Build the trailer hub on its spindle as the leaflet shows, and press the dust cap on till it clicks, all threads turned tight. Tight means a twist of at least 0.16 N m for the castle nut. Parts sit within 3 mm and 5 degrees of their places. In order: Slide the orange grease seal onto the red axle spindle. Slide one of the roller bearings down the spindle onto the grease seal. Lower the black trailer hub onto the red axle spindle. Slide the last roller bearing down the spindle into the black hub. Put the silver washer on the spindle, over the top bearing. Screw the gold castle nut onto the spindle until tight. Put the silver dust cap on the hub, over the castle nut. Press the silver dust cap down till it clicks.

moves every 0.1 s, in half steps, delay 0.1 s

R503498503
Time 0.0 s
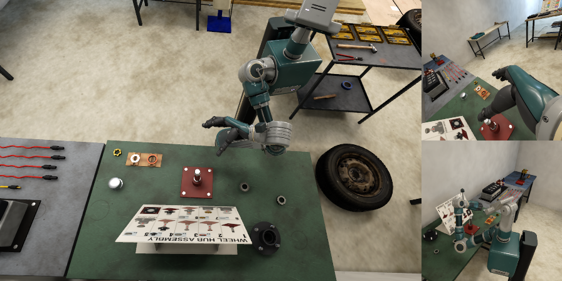C562 R514653331425558469459496591096t515488623i521606624m504606625r487607622l472604602e588700350

B495501500
B482505500
B467509500
B457511500
B456511500
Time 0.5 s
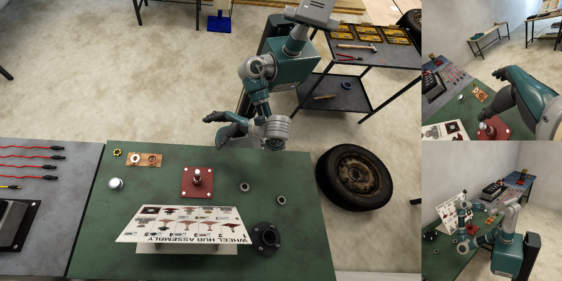C562 R515653344425558469459496591096t515488623i521606624m504606625r487607622l472604602e588700362

R500500500 B465509500
B482505500
hold
R502504489
hold
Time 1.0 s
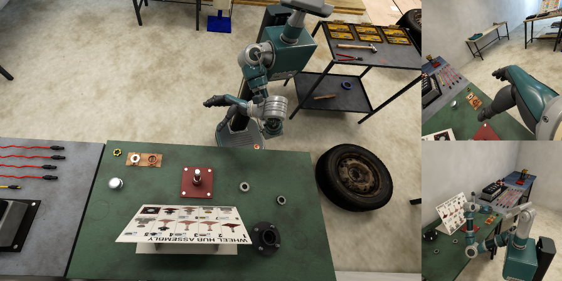C562 R515653353425558469459496591096t515488623i521606624m504606625r487607622l472604602e588700372

hold
hold
hold
hold
hold
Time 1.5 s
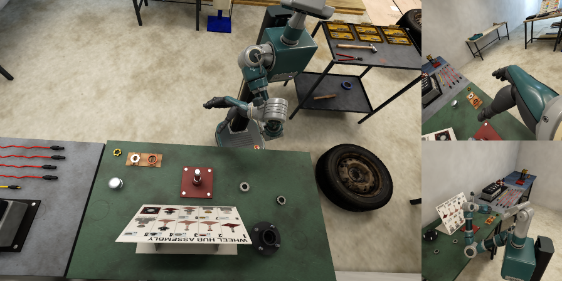C562 R515653353425558469459496591096t515488623i521606624m504606625r487607622l472604602e588700371

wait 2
Rm500497500
Ri498500500m500480498r500487501l500497502
Ri496500500m501452483r500460494l502476507
Ri495500500m502443459r502438468l506444494
Ri496500500m502459453r503447450l507438466
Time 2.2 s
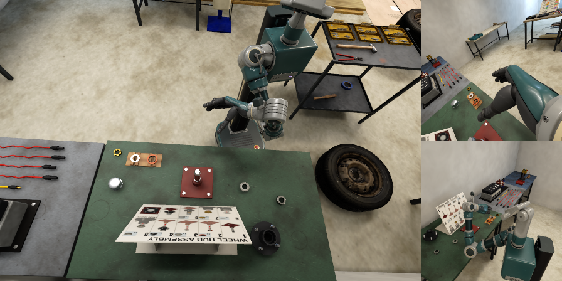C562 R515653353425558469459496591086t515488623i518605624m505572618r487580620l473591608e588700371

Rm501483465r502473451l505460454
Rm501497485r501495472l502488463
Rl500500486
Rr500500498l501500497
R501496504l501500498
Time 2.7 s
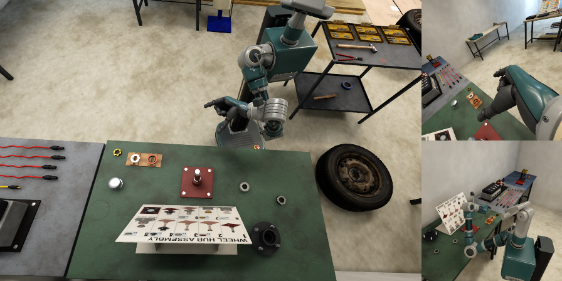C562 R515653353425558469459496591072t515488623i515605624m506544575r490540566l479538562e588700371

R498486511497504505500
R497468521494510510500
R494450534491518514500e473486480
R493434549488524519500l500501499e459482473
R492420563485530524500e451476468
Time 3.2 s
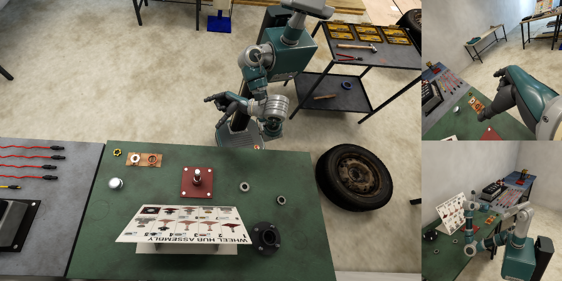C562 R513645358418550474468498595072t515488623i515605624m506544575r490540566l479538561e583698367

R498408581482538527500e444466464
R508402595478544530500e434460462
R519402608477552534500e424456464
R535404621476558537500e416450466
R551412628474566537500e407442471
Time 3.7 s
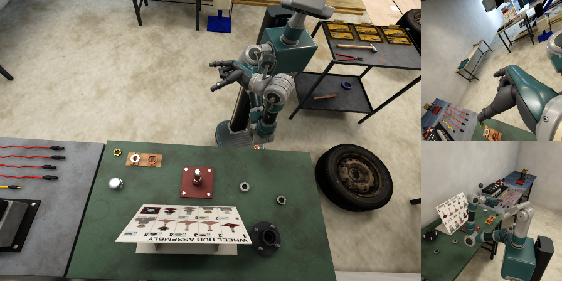C562 R514619383403523503506513599072t515488623i515605624m506544575r490540566l479539560e566686358

R568426632471572535500e398434477
R584442628469576534500e394428486
R600460618469580534500e384430496
R613478603468586532500e383426509
R618494581470588528500e382428522
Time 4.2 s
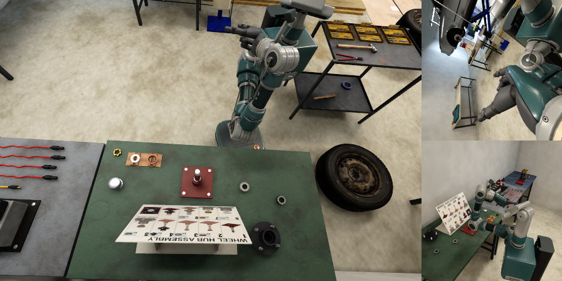C562 R536603417422503562556547568072t515488623i515605624m506544575r490540566l479539560e538667355

R620508554469590524500e387428533
R615520526470590521500e387438543
R605526500471590517500e388444557
R591528475470588513500e390450567
R571526454472584511500e400458573
